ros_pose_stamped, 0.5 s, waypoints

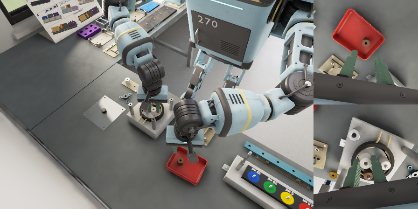R 507 -46 103, 0 0 -100, 56 -83 0, 23. L 595 147 121, 0 0 -100, 53 -85 0, 36. Base. Camera 872 272 781, -46 -38 -80, -60 80 -3
right_pose: {position: {x: 0.5066, y: -0.0463, z: 0.1032}, orientation: {x: 0.956, y: 0.292, z: 0.000, w: 0.001}}
right_gripper: {position: 0.0227}
left_pose: {position: {x: 0.5953, y: 0.1474, z: 0.1212}, orientation: {x: 0.961, y: 0.278, z: 0.001, w: 0.001}}
left_gripper: {position: 0.0357}
base: {forward: 0.0000, left: 0.0000, turn_left: 0.000}

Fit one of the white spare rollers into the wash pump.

right_pose: {position: {x: 0.5070, y: -0.0462, z: 0.0836}, orientation: {x: 0.956, y: 0.293, z: 0.001, w: 0.001}}
right_gripper: {position: 0.0000}
left_pose: {position: {x: 0.5954, y: 0.1473, z: 0.1212}, orientation: {x: 0.961, y: 0.278, z: 0.001, w: 0.001}}
base: {forward: 0.0002, left: 0.0001, turn_left: 0.000}
